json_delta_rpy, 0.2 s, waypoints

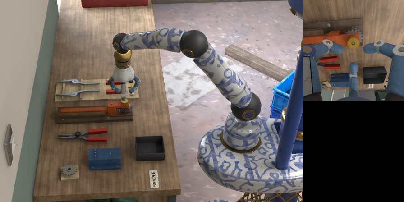R 507 -217 110, -1 1 -100, -82 57 1, 44, tips 0 -30 133, 26 15 132, -26 15 133. Base. Camera 545 1408 1375, -7 -78 -62, -100 8 1

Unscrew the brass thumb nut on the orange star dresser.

{"arm": {"position": {"x": -0.7, "y": -0.4, "z": 0.4}, "rotation": {"roll": -0.1, "pitch": -0.2, "yaw": 0.2}, "thumb": {"thumb_x": 0.0, "thumb_y": -0.5, "thumb_z": 0.5}, "index": {"index_x": 0.3, "index_y": 0.0, "index_z": 0.3}, "middle": {"middle_x": 0.3, "middle_y": 0.3, "middle_z": 0.6}}, "base": {"forward": 0.1, "left": 0.1, "turn_left": 0.0}}
